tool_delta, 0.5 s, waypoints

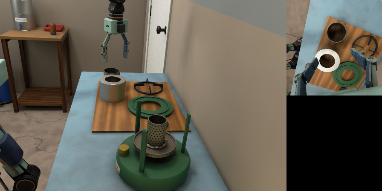R -111 372 1166, 0 100 -1, 74 1 67, 109. Base. Camera 568, 3 44 90, 100 -7 0

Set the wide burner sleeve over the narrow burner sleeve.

R567529545499500500500 B500500500
